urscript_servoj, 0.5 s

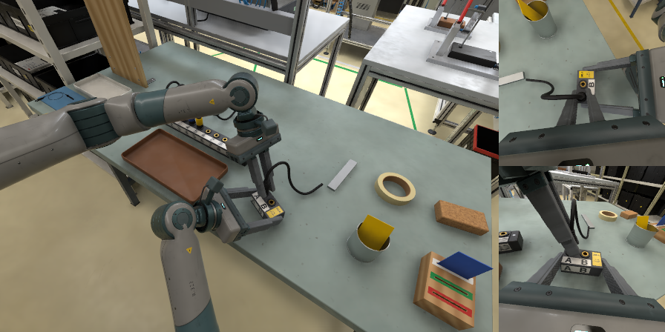R joints 32 -8 -52 99 -36 -96 -124, 683 46 23, 85 -24 -47, -27 -96 0, 90. L joints 71 24 -62 77 -93 88 -47, 701 67 59, -4 -42 -91, -100 9 0, 21. Torso joints 670. Camera 386 -150 580, 49 44 -75, 70 -71 4
servoj([0.5605, -0.1383, -0.9033, 1.7199, -0.6344, -1.6713, -2.1616]) # right
rq_move(76) # right
servoj([1.2468, 0.4214, -1.0814, 1.3449, -1.6254, 1.5392, -0.8255]) # left
rq_move(214) # left
set_torso([0.670])

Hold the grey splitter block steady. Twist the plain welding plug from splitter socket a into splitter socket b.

servoj([0.5616, -0.1421, -0.9035, 1.7147, -0.6384, -1.6760, -2.1591]) # right
rq_move(96) # right
servoj([1.2032, 0.4787, -1.0661, 1.5522, -1.8033, 1.4543, -0.2639]) # left
rq_move(255) # left
